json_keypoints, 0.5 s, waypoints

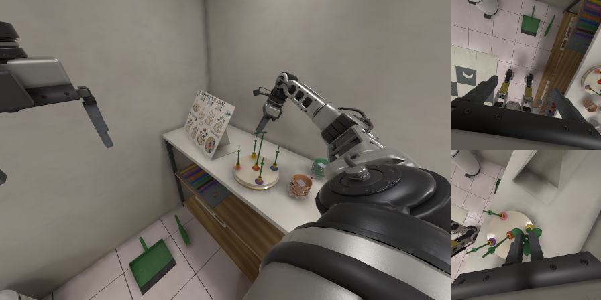R 425 -603 196, 28 21 -94, 59 -81 0, 14. L 404 -14 373, 0 0 -100, 0 -100 0, 110. Base. Head -45 35. Camera 102 -62 505, 58 -58 -57, -71 -71 0
{"right": {"points": [391.4, -628.0, 308.7, 414.7, -589.3, 196.2, 434.7, -616.6, 196.1]}, "left": {"points": [403.6, -13.7, 492.7, 403.7, -78.7, 372.7, 403.5, 51.3, 372.7]}, "base": [0.0, 0.0, 0.000], "head": [-0.785, 0.609]}

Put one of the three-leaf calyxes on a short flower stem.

{"right": {"points": [403.1, -623.3, 293.8, 430.3, -590.4, 181.2, 442.3, -606.9, 181.2]}, "base": [-0.2, 0.0, 0.000]}
